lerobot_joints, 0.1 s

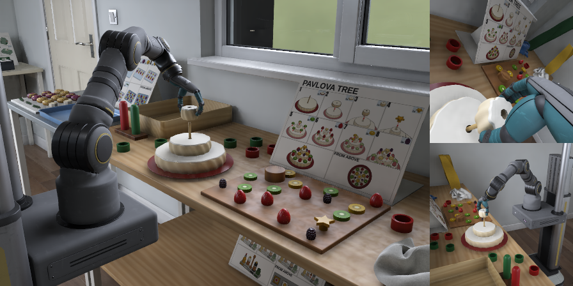R joints -29 40 12 63 -42 92 113, 512 203 180, 0 0 -100, 34 -94 0, 49, tips 13 8 104, 18 70 105, 3 71 105. Torso joints 468. Base. Camera -300 -832 515, 63 71 -32, 75 -67 -1
{"j1.pos": -29.1, "j2.pos": 39.5, "j3.pos": 12.3, "j4.pos": 63.2, "j5.pos": -42.2, "j6.pos": 91.9, "j7.pos": 113.3, "grip.pos": 61, "thumb_x.pos": 13.1, "thumb_y.pos": 8.2, "thumb_z.pos": 104.4, "index_x.pos": 17.7, "index_y.pos": 69.6, "index_z.pos": 104.9, "middle_x.pos": 3.3, "middle_y.pos": 70.9, "middle_z.pos": 105.2, "t1.pos": 468.4, "forward.pos": 0.0, "left.pos": 0.0, "turn_left.pos": 0.0}

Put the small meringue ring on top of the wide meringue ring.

{"j1.pos": -29.2, "j2.pos": 39.9, "j3.pos": 12.2, "j4.pos": 63.7, "j5.pos": -42.2, "j6.pos": 91.4, "j7.pos": 113.8, "grip.pos": 43, "thumb_x.pos": 13.6, "thumb_y.pos": 16.8, "thumb_z.pos": 103.7, "index_x.pos": 17.1, "index_y.pos": 65.0, "index_z.pos": 105.3, "middle_x.pos": 3.3, "middle_y.pos": 68.5, "middle_z.pos": 105.0, "t1.pos": 468.4, "forward.pos": 0.2, "left.pos": 0.0, "turn_left.pos": 0.0}
